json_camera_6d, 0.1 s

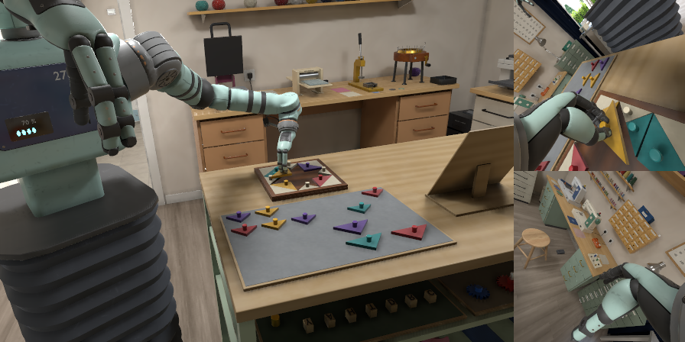R -132 -39 320, 6 92 39, 64 26 -72, 81, tips 13 -10 103, 18 89 104, 3 90 105. L 86 -9 1211, 7 92 39, 15 -39 91, 4, tips 13 -30 104, 20 -48 105, 6 -46 105. Base. Camera 522, -6 -92 -39
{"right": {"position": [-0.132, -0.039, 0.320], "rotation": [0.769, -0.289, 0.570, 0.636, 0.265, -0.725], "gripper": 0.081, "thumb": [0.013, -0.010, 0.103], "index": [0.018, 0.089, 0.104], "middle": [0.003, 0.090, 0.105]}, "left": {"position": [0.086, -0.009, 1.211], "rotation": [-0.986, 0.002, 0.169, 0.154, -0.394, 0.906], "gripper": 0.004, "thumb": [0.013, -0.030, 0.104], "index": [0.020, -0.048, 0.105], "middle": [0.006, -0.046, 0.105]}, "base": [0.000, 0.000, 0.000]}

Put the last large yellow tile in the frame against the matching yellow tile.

{"right": {"position": [-0.132, -0.039, 0.320], "rotation": [0.769, -0.289, 0.570, 0.636, 0.265, -0.724], "gripper": 0.081, "thumb": [0.013, -0.010, 0.103], "index": [0.018, 0.089, 0.104], "middle": [0.003, 0.090, 0.105]}, "left": {"position": [0.087, -0.005, 1.212], "rotation": [-0.986, 0.002, 0.169, 0.154, -0.398, 0.905], "gripper": 0.000, "thumb": [0.013, -0.036, 0.103], "index": [0.019, -0.045, 0.105], "middle": [0.006, -0.045, 0.105]}, "base": [0.000, 0.000, 0.000]}
